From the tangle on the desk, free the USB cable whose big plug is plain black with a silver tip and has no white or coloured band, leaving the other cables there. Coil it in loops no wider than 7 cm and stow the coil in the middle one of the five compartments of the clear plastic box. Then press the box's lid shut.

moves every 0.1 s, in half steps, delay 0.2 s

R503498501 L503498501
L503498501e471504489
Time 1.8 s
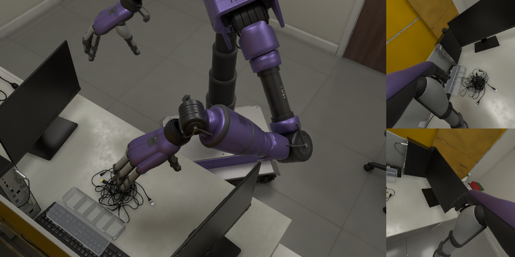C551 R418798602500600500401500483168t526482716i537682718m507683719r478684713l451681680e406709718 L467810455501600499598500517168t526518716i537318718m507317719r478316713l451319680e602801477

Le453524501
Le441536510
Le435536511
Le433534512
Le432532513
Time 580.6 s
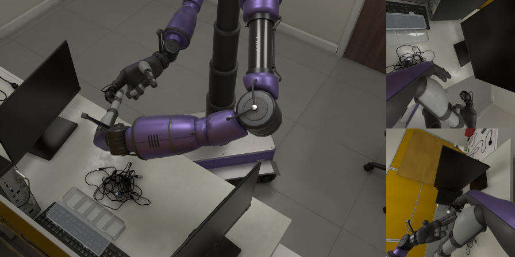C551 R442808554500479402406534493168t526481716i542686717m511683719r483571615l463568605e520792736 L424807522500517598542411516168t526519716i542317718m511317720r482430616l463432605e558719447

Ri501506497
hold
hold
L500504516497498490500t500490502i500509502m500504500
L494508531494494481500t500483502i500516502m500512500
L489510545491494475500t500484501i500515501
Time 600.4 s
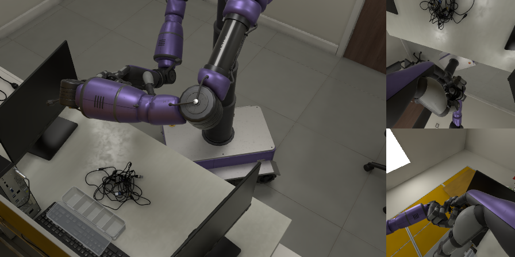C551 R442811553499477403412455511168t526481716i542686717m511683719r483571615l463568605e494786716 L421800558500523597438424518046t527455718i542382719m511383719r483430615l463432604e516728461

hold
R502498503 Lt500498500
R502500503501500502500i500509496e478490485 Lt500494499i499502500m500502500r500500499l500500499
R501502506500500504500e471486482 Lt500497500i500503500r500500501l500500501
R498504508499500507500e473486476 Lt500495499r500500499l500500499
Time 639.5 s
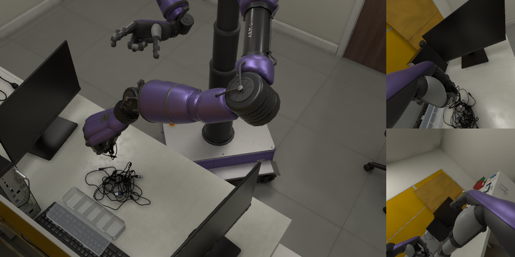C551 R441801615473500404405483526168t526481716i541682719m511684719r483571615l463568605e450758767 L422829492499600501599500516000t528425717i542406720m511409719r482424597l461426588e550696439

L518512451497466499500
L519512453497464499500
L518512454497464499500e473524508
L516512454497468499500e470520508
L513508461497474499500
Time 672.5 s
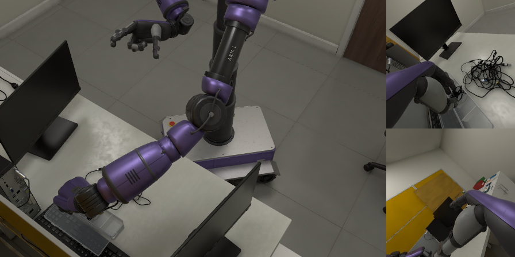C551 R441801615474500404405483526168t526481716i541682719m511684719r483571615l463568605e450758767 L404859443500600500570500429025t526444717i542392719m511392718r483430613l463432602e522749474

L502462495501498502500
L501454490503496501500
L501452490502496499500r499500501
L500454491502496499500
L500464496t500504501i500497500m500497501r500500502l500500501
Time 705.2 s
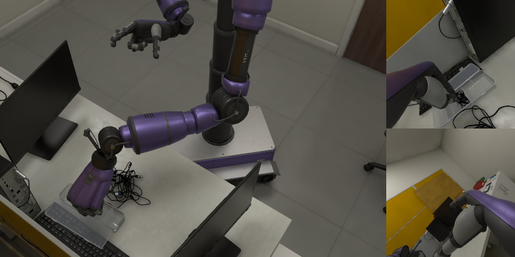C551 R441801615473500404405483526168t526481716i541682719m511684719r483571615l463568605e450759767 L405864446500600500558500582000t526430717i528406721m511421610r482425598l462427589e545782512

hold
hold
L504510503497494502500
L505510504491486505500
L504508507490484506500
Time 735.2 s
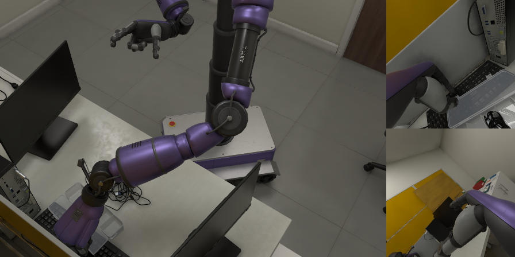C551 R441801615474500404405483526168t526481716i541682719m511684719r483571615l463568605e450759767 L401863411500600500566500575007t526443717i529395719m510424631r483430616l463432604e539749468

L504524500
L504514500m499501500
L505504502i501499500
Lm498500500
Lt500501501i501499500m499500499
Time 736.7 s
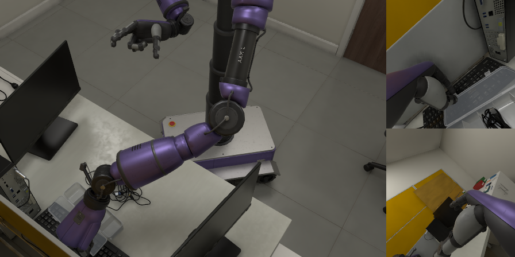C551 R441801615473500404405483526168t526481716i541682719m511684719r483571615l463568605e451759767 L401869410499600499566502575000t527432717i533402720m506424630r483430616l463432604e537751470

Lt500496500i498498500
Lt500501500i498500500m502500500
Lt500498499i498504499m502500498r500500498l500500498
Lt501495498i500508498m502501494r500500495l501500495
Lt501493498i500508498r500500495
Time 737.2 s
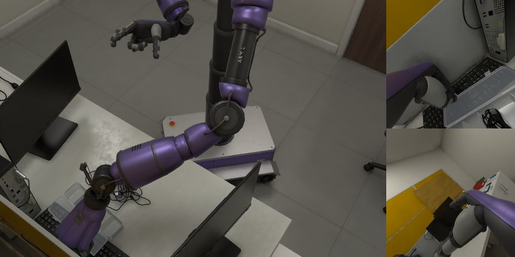C551 R441801615473500404405483526168t526481716i541682719m511684719r483571615l463568605e451759767 L401869411499600499566502575000t526429717i531402719m509424629r483430615l463432604e537751470

Lm501500494r500500495l501499496
Li500506498m501500494r500500495l501499496
Lt500494498i500506498m501500495r500499495l501499496
L505492502496500505500m501500495r500499495l501499496
L506486503488500511500t501493498i500506498m501500495r499499495l500499496
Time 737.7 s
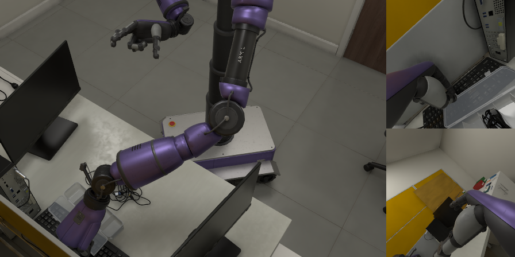C551 R441801615473500404405483526168t526481716i541682719m511684719r483571615l463568605e451759767 L401869410499600499566502575000t526428717i530405719m511424620r483430607l463430596e537751470

L510482506484500513500m500500495r499499495l500499496
L509482509483500514500m500500495r499499495l500499496
L508484509484502516500m500499496r500498497l500499497
L508486509484502513500e505526525
L508488507486500512500m500498497r499497498l500499499e499526526
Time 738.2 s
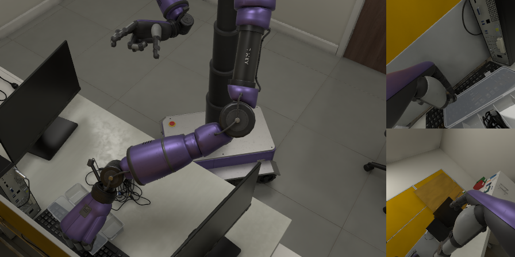C551 R441801615474500404405483526168t526481716i541682719m511684719r483571615l463568605e451759767 L401864411486598484565522573000t526428717i529405719m511423612r483428600l462428590e549756472

L508486507488500511500e493526529
L507492505492500507500e484520525
Lt501493498r500498499e472512516
hold
hold
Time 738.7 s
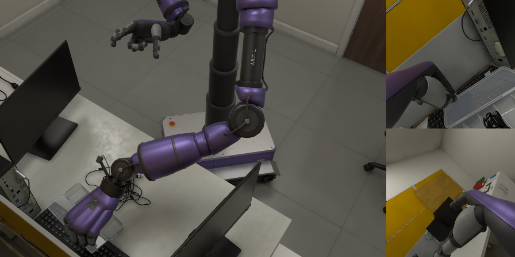C551 R442801615473500404405483526168t526481716i541682719m511684719r483571615l463568605e451759767 L402861412479595477563531571000t526428717i529405719m511421610r482426598l461427589e555760476

hold
hold
hold
hold
L504496500
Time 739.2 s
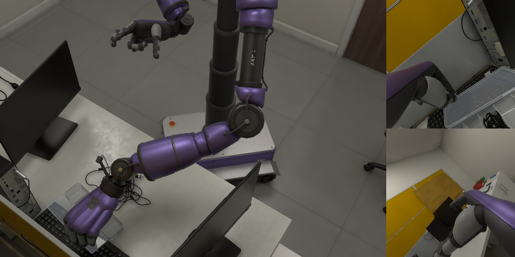C551 R441801615473500404405483526168t526481716i541682719m511684719r483571615l463568605e451759767 L402861412479595477563531571000t526428717i529405719m511421610r483425598l461427589e555760476

L505496502
hold
hold
L505494504491500508500
L510488510484500516500
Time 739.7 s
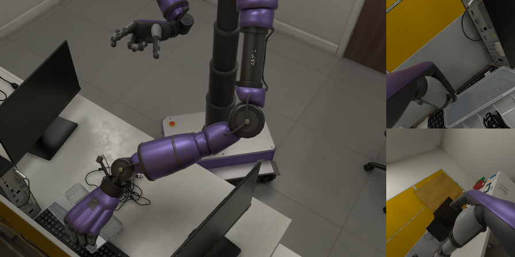C551 R441801615473500404405483526168t526481716i541682719m511684719r483571615l463568605e451759767 L402861411479595476563532571000t526428717i529405719m511421610r483425598l461427589e555760476

L515484515478500519500
L515484515477500520500
L515488515475498521500e498554574
L517490514475498521500e491544562
L518488515476498523500e487530546
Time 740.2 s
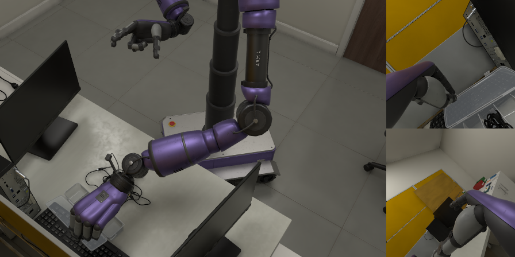C551 R441801615473500404405483526168t526481716i541682719m511684719r483571615l463568605e451759767 L404856414463584459556555562000t526428717i529405719m511421610r483425598l461427589e565770488

L516488516474498524500e480524539
L517492518475500521500e472524536
L515492519475500521500e466520530
L518490520477500520500
L519488522477500520500
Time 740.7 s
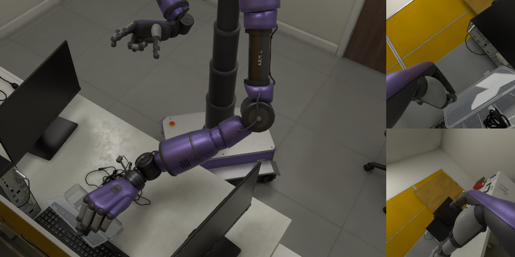C551 R441801615473500404405483526168t526481716i541682719m511684719r483571615l463568605e451758767 L407852417450566444544575549000t526428717i529406719m511421610r483425598l461427589e568775497

L519488522478498522500
L519490522478500522500t500493498i501506498
L516494521482500517500
L514494517486500512500
L509494511
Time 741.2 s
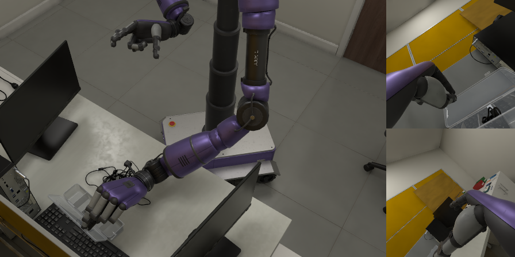C551 R441801615473500404405483526168t526481716i541682719m511684719r483571615l463568605e451758767 L411848422439542433528591532000t525428717i529406719m511421610r483425598l461427589e564778501

hold
hold
hold
hold
L513496511492500507500
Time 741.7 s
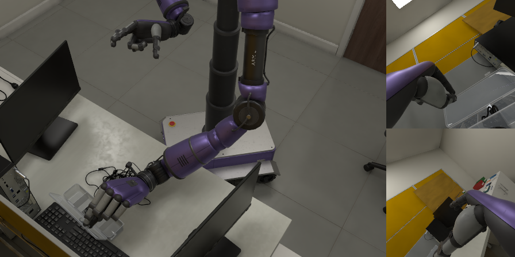C551 R441801615473500404405483526168t526481716i541682719m511684719r483571615l463568605e451758767 L412848423439540432526592530000t525428717i529406719m511421610r483425598l461427589e563778502

L522496522487500510500t500495498i501504498
L527498531489500509500i500504499
L526496529494500506500t499496498i500503499m500500501
L527498528t499496499r499500501l501500501
L527500528t500496499m500501502
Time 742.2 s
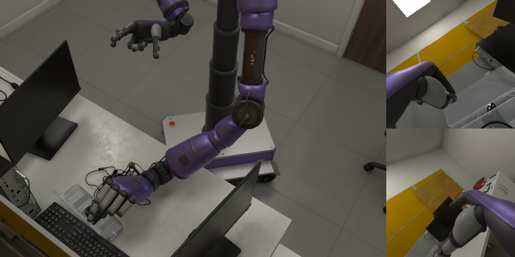C551 R441801615473500404405483526168t526481716i541682719m511684719r483571615l463568605e451759767 L416847428436532430521595524000t525429717i529405719m511421610r483425598l461427589e563779504

L527502528502500499500i500502499m500501503r500501502l501501502
L526504527503500498500r500501502l501501502
L523504524503500498500m500500502
L521506521503500496500t500497499m500500502r500500501l501500501
L514506513r500500501l501500501
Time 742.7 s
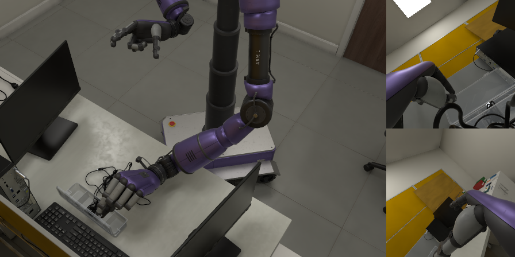C551 R441801615474500404405483526168t526481716i541682719m511684719r483571615l463568605e451758767 L423848435437535430523594526000t525428717i528404719m512422613r482426601l462428592e571780506

hold
Li501504499
Lm500500501
Lt500499500r500500501l501501501
L506500506502500499500i500503499m500501502r500501501l501501502
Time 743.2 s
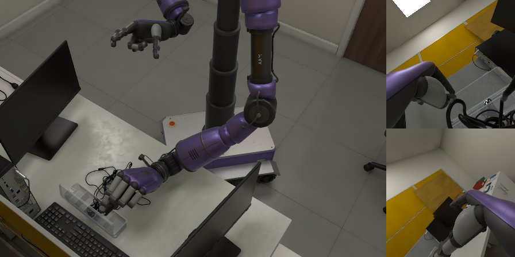C551 R441801615473500404405483526168t526481716i541682719m511684719r483571615l463568605e451759767 L424849436438536430524593526000t525427717i529404719m512422615r483426602l462428592e573780506

L509504511503500498500t501500500i500502500m499501502r500501502
L511506512505500497500m499501503r500501502l501501502
L510504510503500498500m500500503r500501503l501501502
L507502508t501499500m500500503l501500502
Lr500501502l501500502
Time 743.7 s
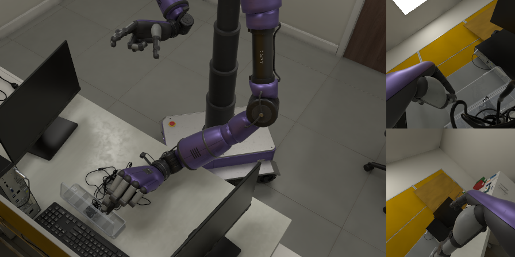C551 R441801615473500404405483526168t526481716i541682719m511684719r483571615l463568605e451758767 L426851439439539431526592529000t525429717i529405719m511424618r483428605l462430595e576780507

L500496500500500500500m500500502r500500502
L502496499
Ll501500501
Lm500500501
hold
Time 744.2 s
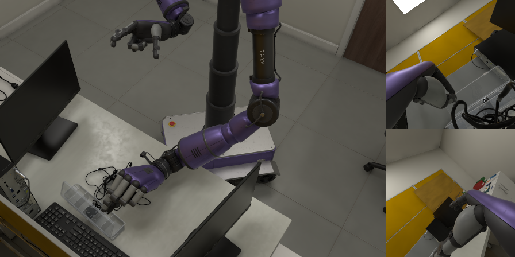C551 R441801615473500404405483526168t526481716i541682719m511684719r483571615l463568605e451758767 L426851439439539431526592529000t526429717i529405719m511423621r483428608l463430597e577780507

Lt501499500i500501500m500500501r500501501
Lt501502500i500498500m500500503r500501503l500501502
Lt500507500i499495500m500500504r500502505l500501503
Lt500510500i499493500m500500504r500502505l501502504
Li499494500m500500504r500500504l500500503
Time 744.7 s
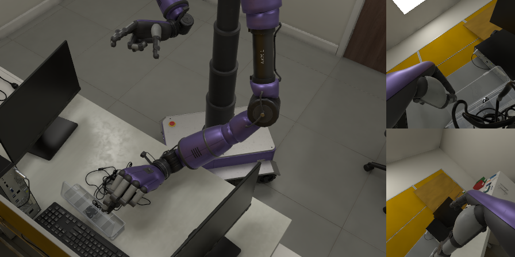C551 R441801615473500404405483526168t526481716i541682719m511684719r483571615l463568605e451758767 L426851439439539431526592529000t526433717i528402719m511424625r483430612l462431600e577780507

Lm500500504r500500503l500500503
hold
hold
hold
L504498503502500499500
L507498508504500495500
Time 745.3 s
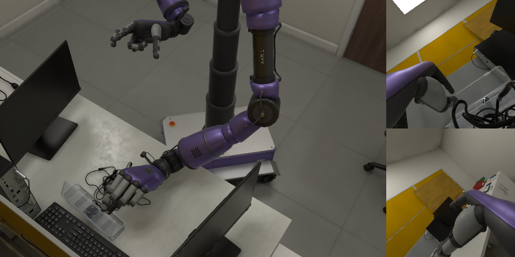C551 R441801615473500404405483526168t526481716i541682719m511684719r483571615l463568605e451758767 L426851439439539431526592530002t526439717i528398719m511423630r483430616l462432604e577780507

L512494514509500492500
L517490518512500489500
L521488521514500488500e533498507
L519488522514500488500e531498510
L518484520516502487500
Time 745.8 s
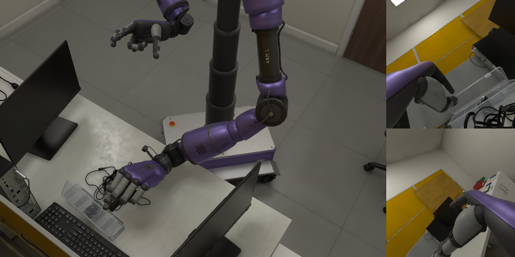C551 R441801615474500404405483526168t526481716i541682719m511684719r483571615l463568605e451759767 L430850443444553436535585540002t526439717i528398719m511423630r483430616l462432604e587778507

L515478519517500486500
L516476516519500485500
L513476516519500485500
L510478510515502489500
L508484509509502492500
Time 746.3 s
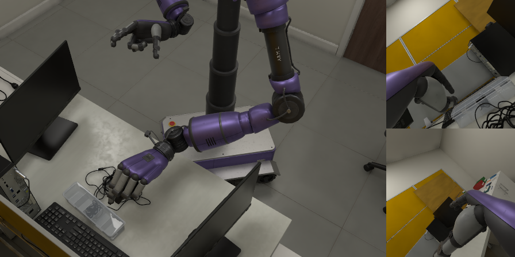C551 R441801615474500404405483526168t526481716i541682719m511684719r483571615l463568605e451759767 L433847448453570446546571553002t526439717i528398719m511423630r483430616l462432604e600774507

hold
L504496503500500500500
hold
hold
L502500499
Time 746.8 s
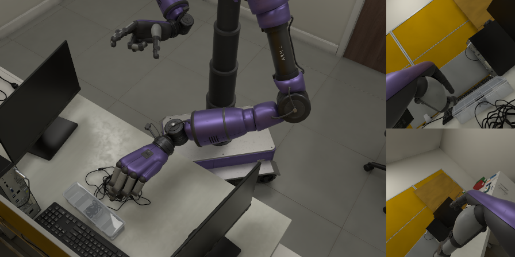C551 R441801615473500404405483526168t526481716i541682719m511684719r483571615l463568605e451759767 L434845450456575450550567556002t526439717i528398719m511423630r483430616l462432604e602772506

hold
L500500500
hold
L502500499
hold
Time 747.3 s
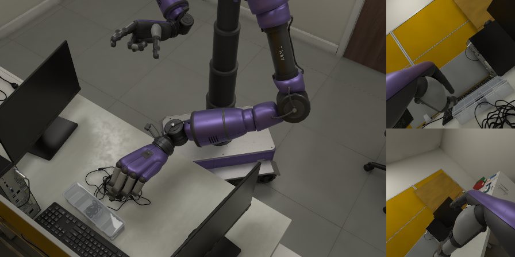C551 R441801615473500404405483526168t526481716i541682719m511684719r483571615l463568605e451759767 L434845449455574450549567556002t526439717i528398719m511423630r483430616l462432604e602773506

hold
L500500500502500499500t501499500
L486502499508498493500t500495500i500504500
L467504498517498486500
L450506496523498480500i500504500
L445506496527498478500t500497500i500504500
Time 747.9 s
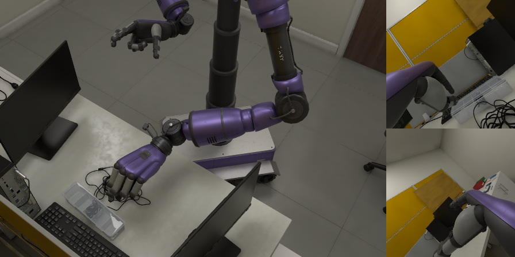C551 R442801615473500404405483526168t526481716i541682719m511684719r483571615l463568605e451759767 L429847449461581456553559561000t526435717i528401719m511423630r483430616l462432604e598773504

L443506497528498477500t500497500i500504500e394494442
L444506499528498475500t500497500i500505500e388488439
L443506497528500477500t500496500i501505500
L448508497527500478500
L460510497522500483500t500499500i500501500
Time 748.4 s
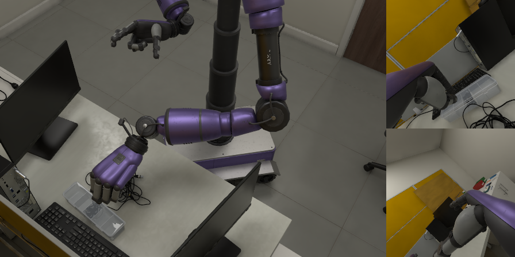C551 R441801615473500404405483526168t526481716i541682719m511684719r483571615l463568605e451759767 L416852450480595475560532573000t526431717i529406720m511423630r483430616l462432604e576771492

L474516499515500489500t501494498i501508498m500500498r499499498l501500499
L488522500508500498500t500497499i500505499m500501494r500500495l501499495
L500526500t500495499i501506498r500500495
L505524502t500497499i501504498m500500494r500500495l501499496
L505520502t500496499m500500495r500499495l500499496
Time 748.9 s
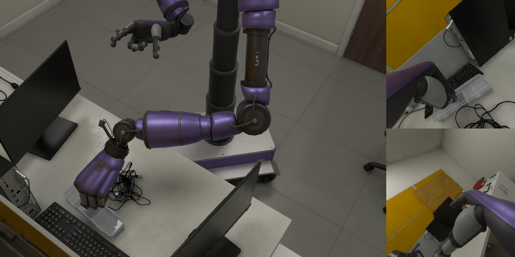C551 R441801615473500404405483526168t526481716i541682719m511684719r483571615l463568605e451759767 L409857450490599487562516577000t526431718i529409720m511424625r483430611l463431600e563770488

L504514500t500497499i500503499m500499496
L504514500t501494498i501508498r499498497
L504518500t502484494i503518494m500500499
L504520500t503475490i505527489m500499496r499498497l501499498
Lt502481493i504520492m500500495r500499495l501499496
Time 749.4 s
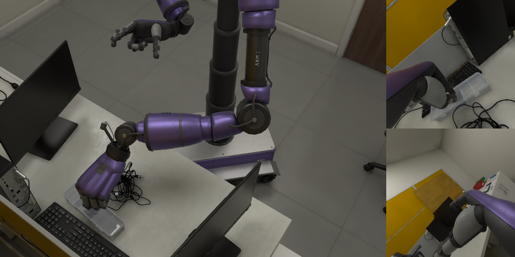C551 R442801615473500404405483526168t526481716i541682719m511684719r483571615l463568605e451759767 L409861450489599487562517576000t526429717i529409720m511423619r482428606l462430596e563771490

Lt503477491i505525490m500500495
Lt502484493i503518492m500499495r500499495l500499496
Lt501491496i501511496m500499495r500499495l500499496
Lt499499498i498503498m500499495l499499496
L506516499t499503500i499499500m500499496r500498496l499499497
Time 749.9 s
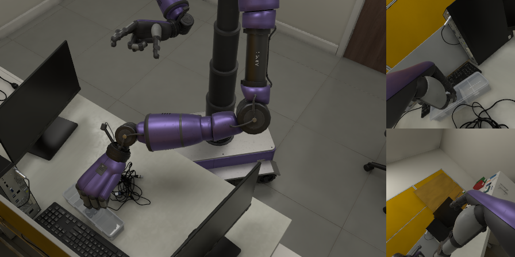C551 R442801615473500404405483526168t526481716i541682719m511684719r483571615l463568605e451759767 L409861450488599487562517576000t527428716i531409719m511422611r483427599l462428590e563771490

L506518499t500494497i501508497m500500502r500498501l500500502e467504507
L506520499t501485494i503518493m500501504r500499503
L506522499t502480492i504523490m500500503r500500503
Lt502481492m500499500r500499500l501500500
Lt502482492i503520491m500499498r500499498
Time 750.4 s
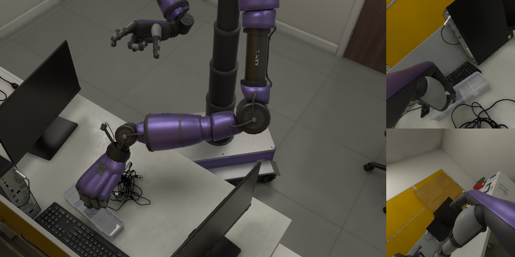C551 R442800615473500404405483526168t526481716i541682719m511684719r483571615l463568605e451758767 L409862450488599487562517576000t526428714i532409719m511422612r483426600l461428590e563771490

L505520497t502483493l500499499
Lt501484493i500519492
Li499518492
hold
hold
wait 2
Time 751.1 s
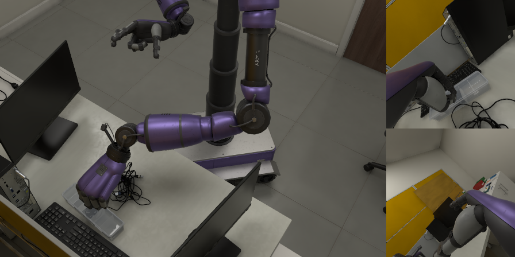C551 R442800615473500404405483526168t526481716i541682719m511684719r483571615l463568605e451759767 L409862450488599487562517576000t527427713i536409718m511421610r483425598l460427589e563771490

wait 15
Li500519492
hold
hold
Li498518493
Lt500484494i497519492
L503512498t499491497i496516493m500500501r500500501l501501501
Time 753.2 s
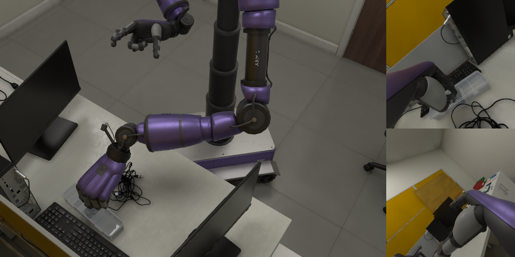C551 R442800615473500404405483526168t526481716i541682719m511684719r483571615l463568605e451758767 L409862450488599487562517576000t527426712i538410719m511421610r483425598l460427589e563771490

L505500497t499502501i494504498m500502508r500504505l502503506
L506490499t499519504i491481502m500503514r500502509l502504511
L507480501t500524504i492476501m500501511r500503509l501503512
L511468503495502503500i495478502m499500511r500501506
L515458506489502509500m499500504r499501503l501501504
L526458510484502513500t501502501i499498500m500500504r499500504l501500502
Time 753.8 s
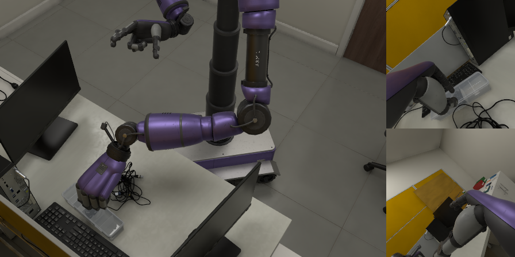C551 R441801615473500404405483526168t526481716i541682719m511684719r483571615l463568605e451759767 L410858450488598486562519576017t526449717i528388720m511423625r483429609l462431602e565770489

L544462517478502517500t500499501m500500503e544514526
L556470522473502522500r500500504l501500501
L562478525473502522500t500499500r500500503
L564484524473502522500r500501503
L564486524473502522500e553520562
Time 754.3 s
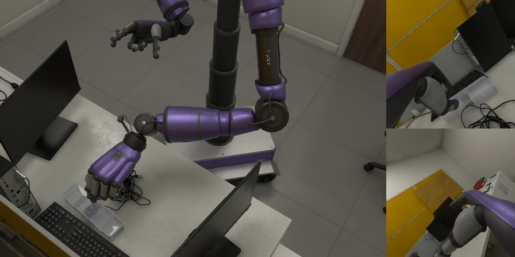C551 R442800615474500404405483526168t526481716i541682719m511684719r483571615l463568605e451759767 L420847453471590467559543568019t526450718i527386720m511424630r483429614l463432604e585772496

L556488522477500520500m499500500e539518554
L543490515481500515500t500499500
L525496511489500509500
L511500503i501500500
Lm499500500
